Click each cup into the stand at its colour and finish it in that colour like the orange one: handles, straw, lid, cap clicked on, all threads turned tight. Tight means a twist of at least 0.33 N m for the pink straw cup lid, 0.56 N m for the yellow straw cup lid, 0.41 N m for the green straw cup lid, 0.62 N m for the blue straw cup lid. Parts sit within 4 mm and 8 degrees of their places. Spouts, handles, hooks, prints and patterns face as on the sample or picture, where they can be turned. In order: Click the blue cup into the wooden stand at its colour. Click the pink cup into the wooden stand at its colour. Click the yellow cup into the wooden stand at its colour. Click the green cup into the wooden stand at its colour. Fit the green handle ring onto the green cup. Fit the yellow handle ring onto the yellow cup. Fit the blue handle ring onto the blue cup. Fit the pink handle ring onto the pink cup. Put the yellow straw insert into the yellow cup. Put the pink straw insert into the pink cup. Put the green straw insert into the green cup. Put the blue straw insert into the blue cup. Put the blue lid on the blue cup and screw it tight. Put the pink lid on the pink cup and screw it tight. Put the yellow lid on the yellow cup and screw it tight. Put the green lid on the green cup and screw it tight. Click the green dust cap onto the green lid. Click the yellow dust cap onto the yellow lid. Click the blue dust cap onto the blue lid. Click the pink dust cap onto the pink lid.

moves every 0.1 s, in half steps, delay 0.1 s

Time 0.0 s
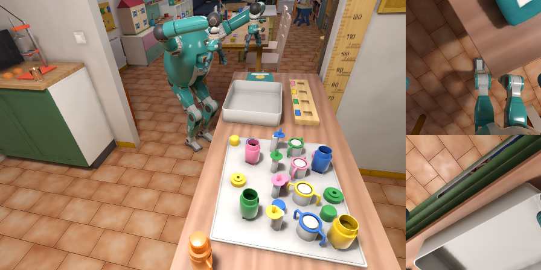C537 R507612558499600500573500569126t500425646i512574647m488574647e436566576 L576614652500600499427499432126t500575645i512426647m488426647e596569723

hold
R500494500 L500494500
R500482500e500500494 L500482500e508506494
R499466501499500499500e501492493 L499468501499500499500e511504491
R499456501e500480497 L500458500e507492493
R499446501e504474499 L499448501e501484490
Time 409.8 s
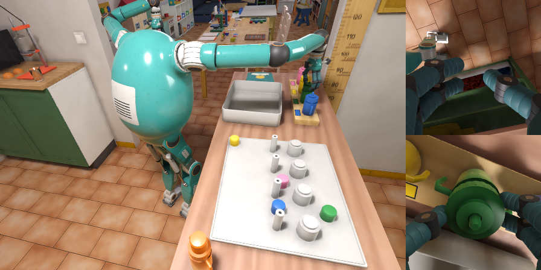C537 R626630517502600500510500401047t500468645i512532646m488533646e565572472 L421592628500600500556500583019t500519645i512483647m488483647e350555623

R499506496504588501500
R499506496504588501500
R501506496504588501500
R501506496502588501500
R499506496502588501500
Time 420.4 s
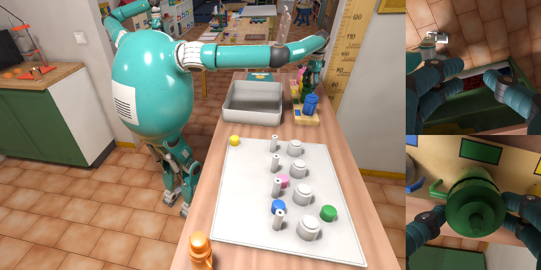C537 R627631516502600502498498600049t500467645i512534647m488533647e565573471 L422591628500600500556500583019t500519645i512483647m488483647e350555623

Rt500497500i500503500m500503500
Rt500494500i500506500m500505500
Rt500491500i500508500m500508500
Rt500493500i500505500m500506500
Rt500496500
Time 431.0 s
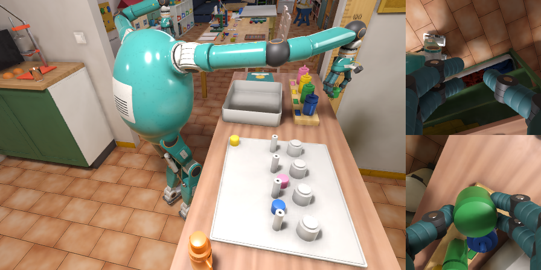C537 R631612469500600499406500466032t500476645i512524647m488524646e559563452 L434592632500600499564500577019t500519645i512483647m488483647e363555634

hold
hold
hold
hold
hold
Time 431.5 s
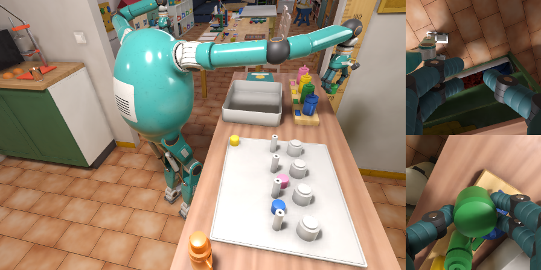C537 R632612474500600500407500464032t500476645i512524647m488524646e560563456 L432591633500600500562500578019t500519645i512483647m488483647e360555634

hold
hold
R497500514
R495498534500498500500
R493498562500494500500
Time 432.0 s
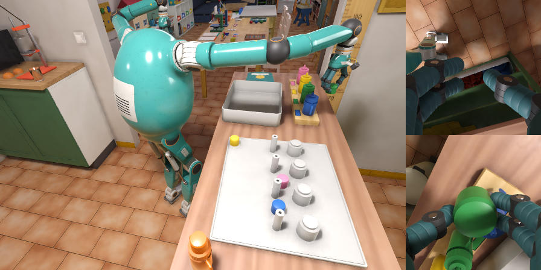C537 R632612476500600500407500464032t500476645i512524647m488524646e560563456 L432591633500600500562500578019t500519645i512483647m488483647e360555634

R490498586500490500500
R486500603500486500500
R486500612500484500500
R485506605500486500500
R487514589500490500500
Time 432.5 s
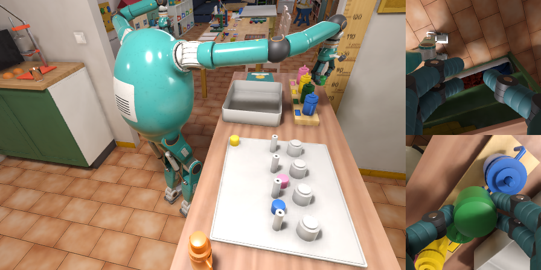C537 R629612499500600500411500454032t500476645i512524647m488524646e562565466 L432592634500600500562500578019t500519645i512483647m488483647e360555634

R491524568500492500500
R494528548500494500500
R497528524
R500522508
R500512502
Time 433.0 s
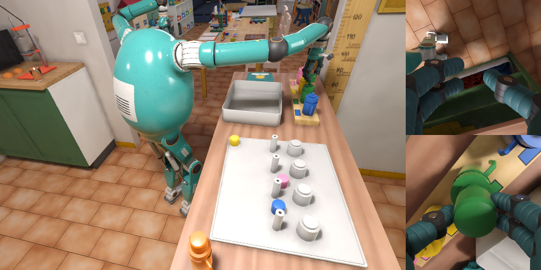C537 R626618516500600500414500448032t500476645i512524647m488524646e564569475 L432592634500600500562500578019t500519645i512483647m488483647e360555634

hold
hold
R502500500
R504504501500500502500
R506508501497500505500
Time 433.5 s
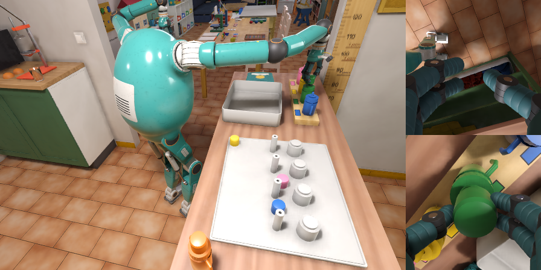C537 R626619516500600500414500449032t500476645i512524647m488524646e564569475 L432592634500600500562500578019t500519645i512483647m488483647e360555634

R504510501t500526490m500478492
R502510502
R500510500
R500510500
R500510500
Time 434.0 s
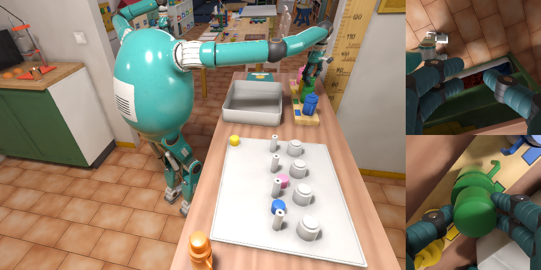C537 R627622517498600498414497449032t500475645i512524647m488524646e564570479 L432592634500600500562500578019t500519645i512483647m488483647e360555634

R500510500
R500510500
R500510500
R500508500t500527489i500476491
Rt500530486i500474489m500475490
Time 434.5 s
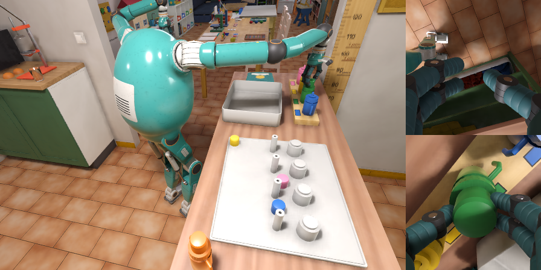C537 R627624517498600499414498449032t500475645i512524647m488524646e564571479 L432591634500600500562500578019t500519645i512483647m488483647e360555634

Rt500534484i500471488m500472489
Rt500536482i500470487m500471488
Ri500469487
R500512500
R500518500
R500524500
R500530500
R502532500t500536481i500470487
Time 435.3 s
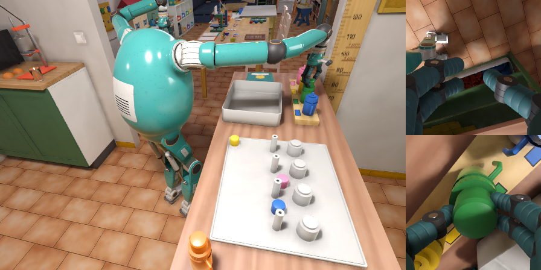C537 R627624517499600499414498449031t500476645i512524646m488524646e564571478 L431592634500600500562500578019t500519645i512483647m488483647e360555634

R500532498
R500534498
R500532498
R500522498
R500512498
R500504498
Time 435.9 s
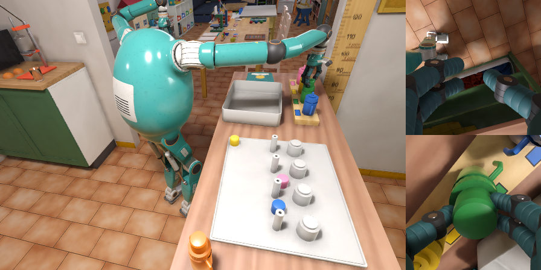C537 R627625517499600499414498449031t500476644i512524646m488524646e564572479 L431592634500600499562501578019t500519645i512483647m488483647e360555634

R500496498
R500496500
Rt500535483i500471489m500472489
Rt500531486i500474491m500475491
Ri500473490
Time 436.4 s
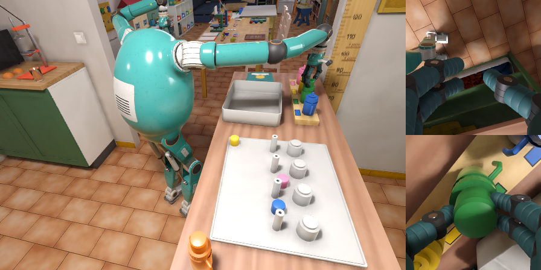C537 R627624517498600498414497449031t500476644i512524646m488524646e564571478 L432591634500600500562500578019t500519645i512483647m488483647e360555634

Rt500535483i500470488m500472489
Rt500536481i500469487m500470488
Rt500530486i500475490m500476491
Rt500512496i500490497m500490497
R500500498t500499500i500501500m500501500
Rt500498500i500502500m500502500
Rt500497500i500503500m500503500
Rt500497500i500504500m500504500
R500502500t500492500i500508500m500508500
Rt500493501
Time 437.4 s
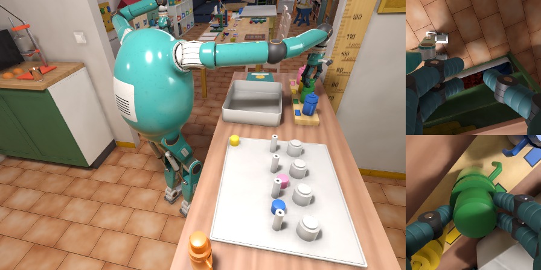C537 R627624516498600499414498449040t500471645i512528647m488529646e564571478 L432591634500600500562500578019t500519645i512483647m488483647e360555634

Rm500504500
Ri500502500
R498504502
hold
hold
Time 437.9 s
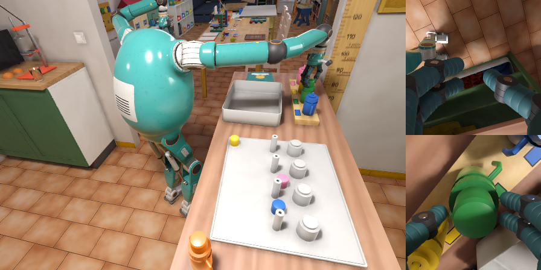C537 R627625517498600498414498449052t500465645i512534647m488534646e564571478 L432591634500600500562500578019t500519645i512483647m488483647e360555634

hold
R500490500t500497500i500503500m500503500
R500476500
R500456500
R500446498t500499500i500501500
R500452498
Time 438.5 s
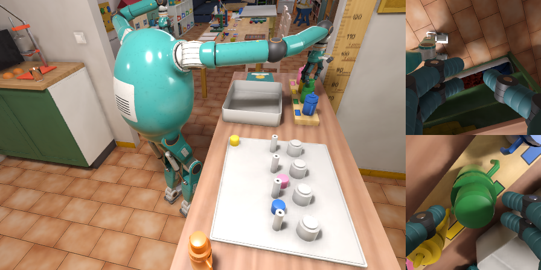C537 R627619517498600498414498449056t500463645i512536647m488536646e564569479 L432591634500600500562500578019t500519645i512483647m488483647e360555634

R500468500
R500484500
hold
hold
hold
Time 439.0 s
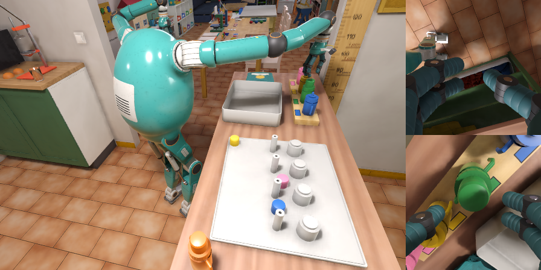C537 R627612516498600498414498449057t500462645i512536647m488536646e564565480 L432592634500600500562500578019t500519645i512483647m488483647e360555634

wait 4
B500500497
B499498489
B497497477
B496496464
B495494453
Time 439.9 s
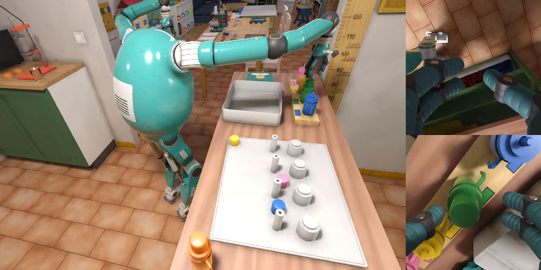C537 R627612503498600498411498454057t500462645i512536647m488536646e562565470 L439592632500600500567500574019t500519645i512483647m488483647e368555637

B494493444
B493492436
B492492430
B492492426
B492491424
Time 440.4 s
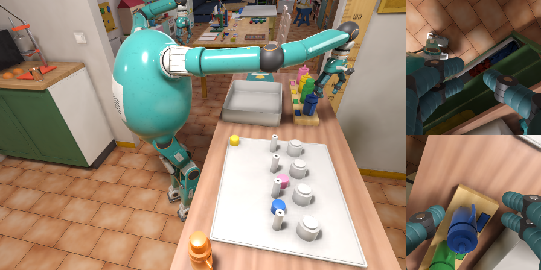C537 R617612450498600499403498478057t500462645i512536647m488536646e546565435 L468591621500600500583500555019t500519645i512483647m488483647e400555644

B492491424
B492491426
B492492430
B493493436
B494494445
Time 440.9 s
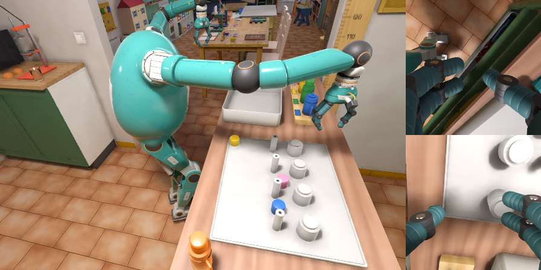C537 R595612400498600500400498503057t500462645i512536647m488536646e525565406 L493591604500600500595500533019t500519645i512483647m488483647e430555643

B495494454
B497495464
B498497476
B499499489
hold
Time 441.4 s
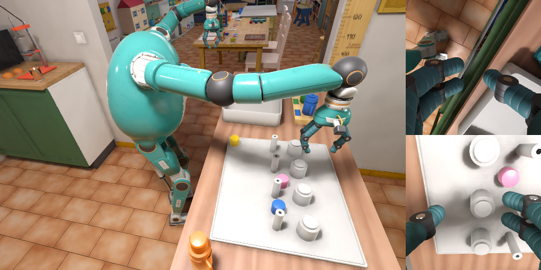C537 R577612375498600500401498517057t500462645i512536647m488536646e506565389 L505591591500600500598500519019t500519645i512483647m488483647e451555639

hold
hold
hold
hold
hold
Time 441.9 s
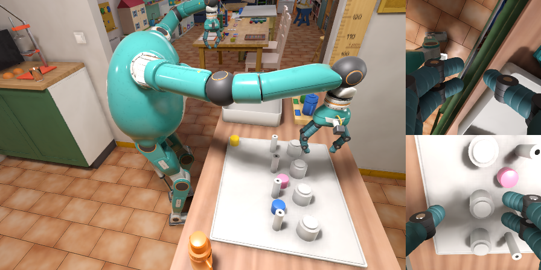C537 R577612376498600500401498517057t500462645i512536647m488536646e506565389 L505592592500600500598500519019t500519645i512483647m488483647e451555639

R489502513
R477504528
R460506549
R446508568500502500500
R431510583502504499500
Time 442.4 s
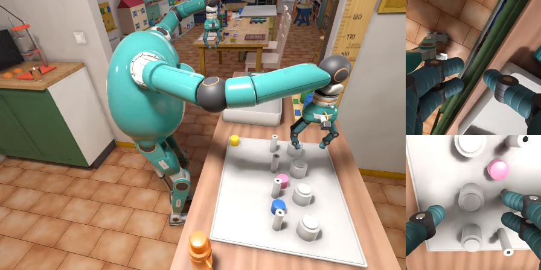C537 R571613384498600499401498517057t500462645i512536647m488536646e500566383 L505592592500600500598500519019t500519645i512483647m488483647e451555639

R425512593502504499500
R422512596
R421514594502502499500
R421514594502504499500
R422514596503504501500
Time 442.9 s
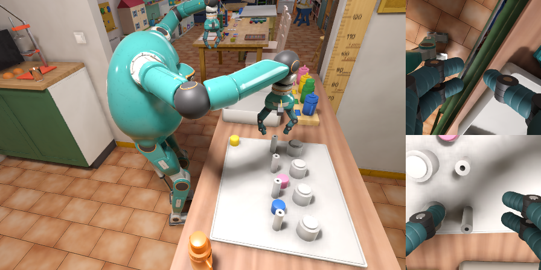C537 R550616409500600499402500520057t500462645i512536647m488536646e486564373 L505592592500600500598500519019t500519645i512483647m488483647e451555639

R424518595503504501500
R425524593
R428536591501504502500
R433552583500504500500
R450570563
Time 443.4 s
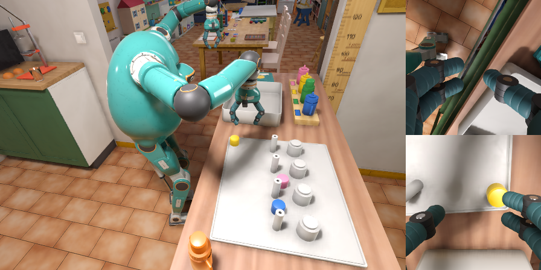C537 R527625436500600499403500524057t500462645i512536647m488536646e487568373 L505592592500600500598500519019t500519645i512483647m488483647e451555639

R466580543503502501500
R480576527503502501500e511538508
R488564516
R493546508
R495530503500502500500
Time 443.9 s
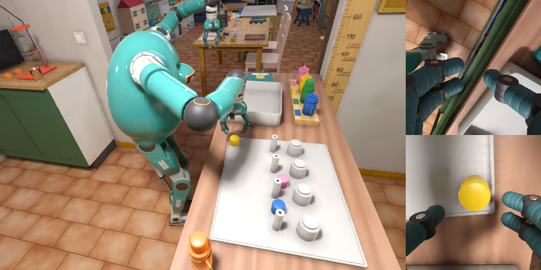C537 R522644443500600500403500525057t500462645i512536647m488536646e490578376 L505592592500600500598500519019t500519645i512483647m488483647e451555639

R500514500
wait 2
R500500500
R500502500
R502510499
R504522495
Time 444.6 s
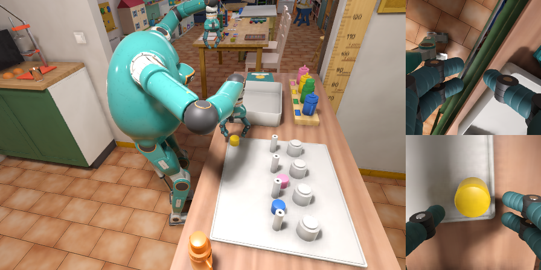C537 R521646443500600500403500525057t500462645i512536647m488536646e490579376 L505592592500600500598500519019t500519645i512483647m488483647e451555639

R504530495
R502530499
R500522500
R500514500
R500508500
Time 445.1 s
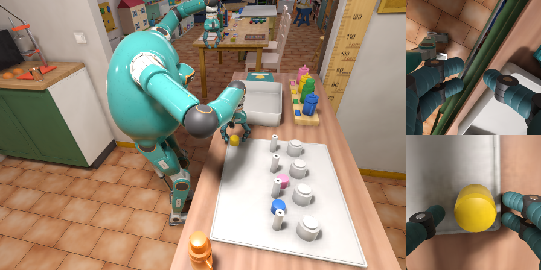C537 R522653443500600500403500525057t500462645i512536647m488536646e490583376 L505592592500600500598500519019t500519645i512483647m488483647e451555639

hold
hold
hold
Rt500508500i500493500m500493500
R500502500t500512500i500488500m500488500
Rt500512500i500488500m500488500
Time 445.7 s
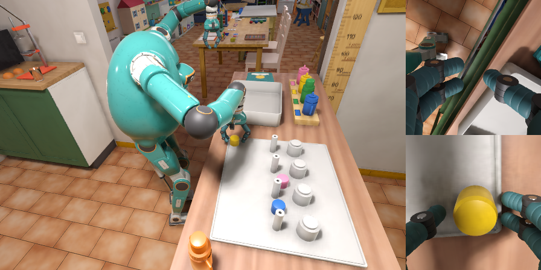C537 R522653443500600500403500525051t500466646i512534647m488534646e490584376 L505592592500600500598500519019t500519645i512483647m488483647e451555639

Rt500511500i500488500m500488500
Rt500509498i500493499m500494499
Rt500523491i500484495m500484495
R499498498t500535482i500474489m500475489
R500488500t500535482i500473489m500474489
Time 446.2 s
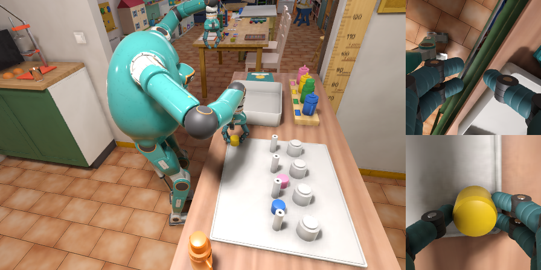C537 R522653443500600500403500525033t500475645i512525647m488525646e490584376 L505592592500600500598500519019t500519645i512483647m488483647e451555639

R500474500t500536481i500469487m500471488
R500448500t500536481m500470488
R498426501i500468487
R498416501
R500416500
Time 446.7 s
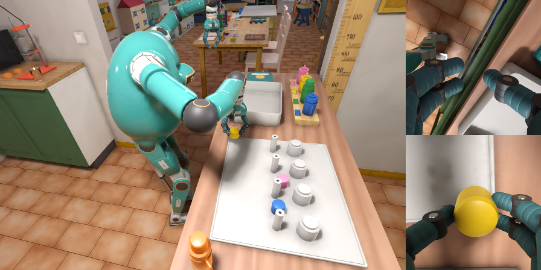C537 R522640443500600500403500525032t500476645i512525647m488525646e490578375 L505591592500600500598500519019t500519645i512483647m488483647e451555639

R500434500
R500458500
R500480500
hold
hold
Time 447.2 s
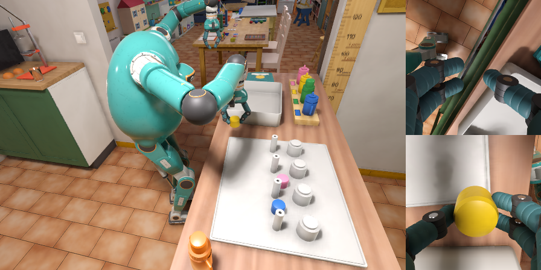C537 R522628443500600500403500525032t500476645i512525647m488525646e490571375 L505592592500600500598500519019t500519645i512483647m488483647e451555639

hold
B501501503
B504505509
B508511519
B512517530
B516522540
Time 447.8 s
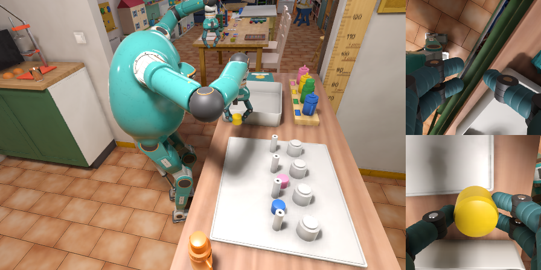C537 R526628449500600500402500522032t500476645i512525647m488525646e495571379 L503591597500600500597500523019t500519645i512483647m488483647e448555642

B519527547
B521531554
B522534559
B524536563
B525537565
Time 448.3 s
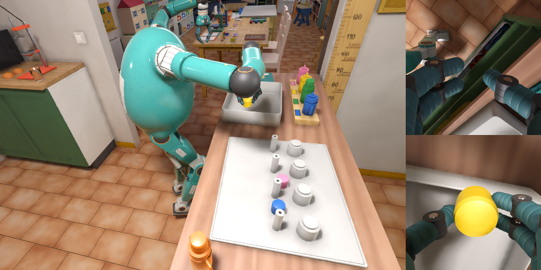C537 R544628492500600500400500499032t500476645i512525647m488525646e531571419 L489592632500600500590500544019t500519645i512483647m488483647e425555663

B525537565
B524536564
B523534561
B521532556
B519529550
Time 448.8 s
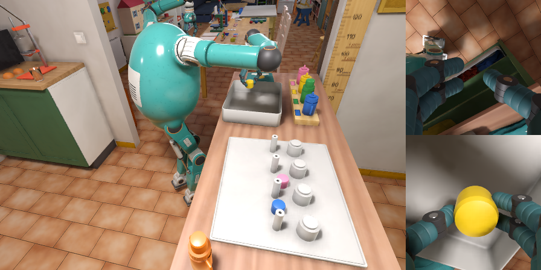C537 R553628541500600500403500476032t500476645i512525647m488525646e558571466 L466592663500600500577500564019t500519645i512483647m488483647e396555678

B517524543
R500500498502500498500 B514519534
B510513525
B506508515
hold
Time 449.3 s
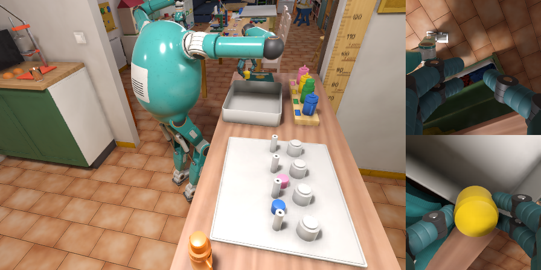C537 R553628565501600500406501465032t500476645i512525647m488525646e566571489 L453592676500600499569500572019t500519645i512483647m488483647e382555683

hold
hold
hold
hold
R514494498
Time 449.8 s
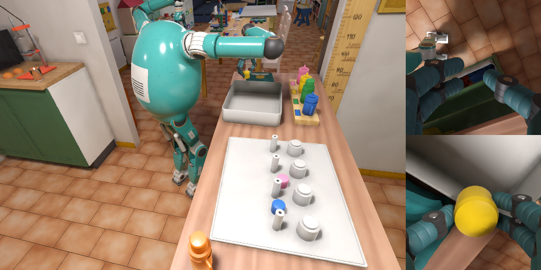C537 R553628565501600500407501464032t500476645i512525647m488525646e566571491 L452592676500600500569500573019t500519645i512483647m488483647e381555683

R536490490500498500500
R563484484500496500500
R588478477500496500500
R606474475500494500500
R613474472500494500500
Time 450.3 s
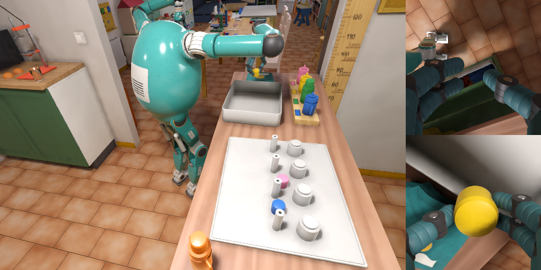C537 R572623561500600501408500461032t500476645i512525647m488525646e564566486 L452591676500600500569500573019t500519645i512483647m488483647e381555683

R617474471500492498500
R617474471500492498500t500535482i500468486
R616474473498492498500
R616474473498492498500
R616476473500492498500
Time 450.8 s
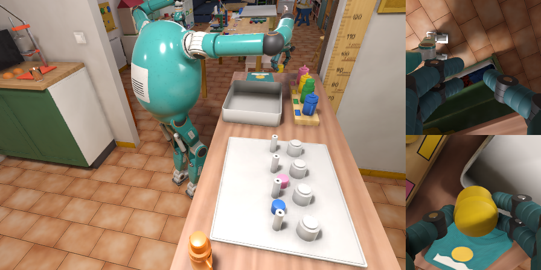C537 R604616553500600500411500455032t500476645i512525647m488525646e565566489 L452592676500600500569500573019t500519645i512483647m488483647e381555683

R614478472500492498500
R606484473498492498500
R594494478498494498500
R571516485498496498500
R546534490
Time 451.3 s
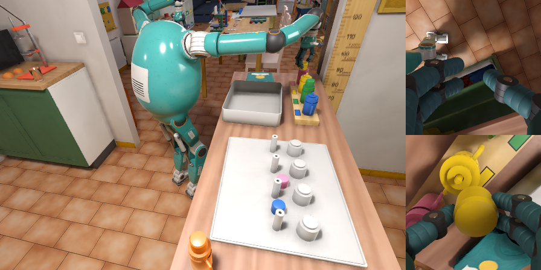C537 R629613546500600501413500450032t500476645i512525647m488525646e569567501 L452592676500600500569500573019t500519645i512483647m488483647e381555683

R523534495498498498500
R508526499
R500514502
R500504502
hold
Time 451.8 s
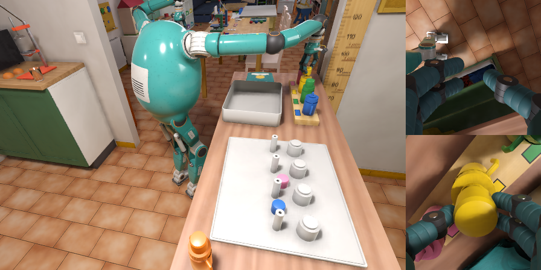C537 R633620546500600500414500449032t500476645i512525647m488525646e570570506 L452592676500600500569500573019t500519645i512483647m488483647e381555683

hold
hold
R502504500498500502500
R504508501495500505500
R504510502
R502510500
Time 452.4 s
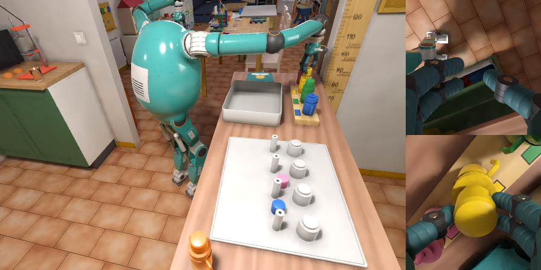C537 R634621546498600498414498449032t500476645i512525647m488525646e571570508 L452592676500600500569500573019t500519645i512483647m488483647e381555683

R500510498
R500510498
R500512500
R500512500
R500510500
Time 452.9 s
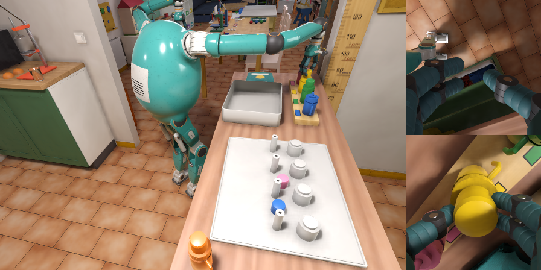C537 R634624546498600498414497449032t500476645i512525647m488525646e571572509 L452592676500600500569500573019t500519645i512483647m488483647e381555683

R500508500
R500508500
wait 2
R500514500
R500520500
R500526500
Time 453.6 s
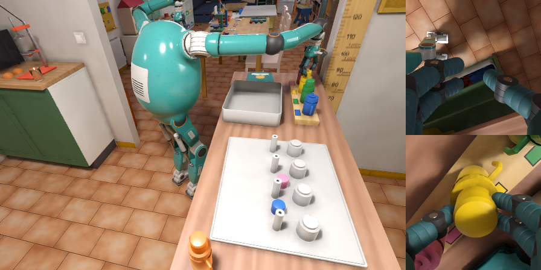C537 R634624546499600498414498449032t500476645i512525646m488525646e571572509 L452592676500600500569500573019t500519645i512483647m488483647e381555683

R500530500
R500532500t500536481i500470488
R500534500
hold
R500532500
R500522500
R500512500
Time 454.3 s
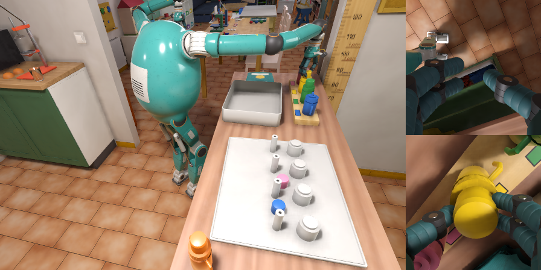C537 R634625545499600499414498449032t500476644i512525646m488524646e571573509 L452592676500600499569500573019t500519645i512483647m488483647e381555683

R500504502
R500498502
R500498500
R500498500
hold
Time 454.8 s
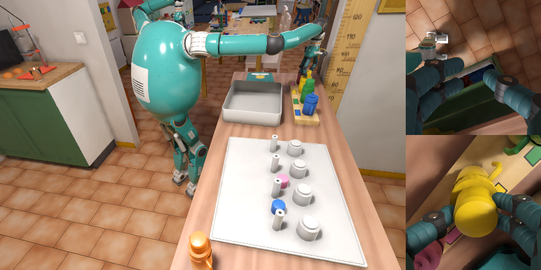C537 R634624545498600498414497449032t500476644i512525646m488525646e571572509 L452591676500600500569500573019t500519645i512483647m488483647e381555683

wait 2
R500500502t500528488i500476492m500477492
Rt500510497i500492498m500492498
Rt500499500i500501500m500501500
Rt500498500i500502500m500502500
Rt500497500i500503500m500503500
Rt500497500i500503500m500503500
Rt500493500i500506500m500507500
Rt500493501m500506500
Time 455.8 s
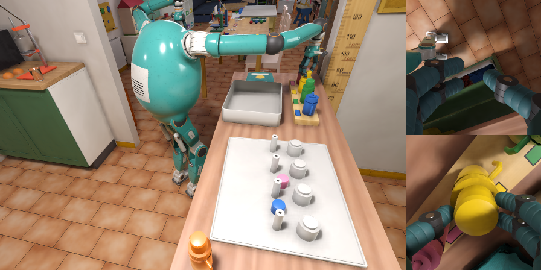C537 R634624546498600498414498449040t500472645i512529647m488528646e571572509 L452591676500600500569500573019t500519645i512483647m488483647e381555683

Rm500504500
Rt500495501i500503500m500503500
R500492498t500496500i500503500m500503500
R500480498
R500460500
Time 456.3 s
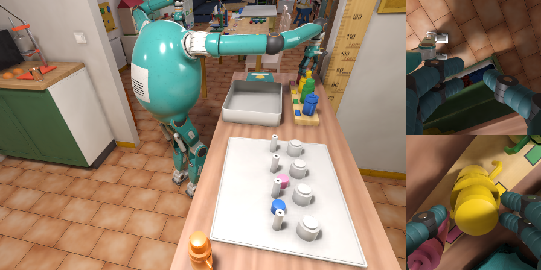C537 R634624546498600498414498449054t500464646i512535647m488535646e571572509 L452591676500600500569500573019t500519645i512483647m488483647e381555683

R498450500
R498454500
R500470500
R500486500
hold
